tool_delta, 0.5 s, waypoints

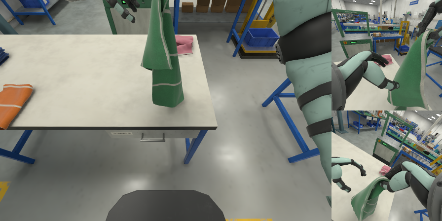R 4 64 389, -34 94 0, 0 0 100, 1, tips 15 34 103, 17 48 105, 3 47 105. L -80 144 388, 74 67 0, 0 0 -100, 58, tips 12 -4 104, 17 -74 106, 3 -74 105. Base. Head 0 46. Camera 1306, 0 83 55, 100 0 0

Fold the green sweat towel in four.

R500500500500501501499t499513495i500490496m500496498 L501500502500500500499t500500500i500499500m500500500 B500500500 E500499
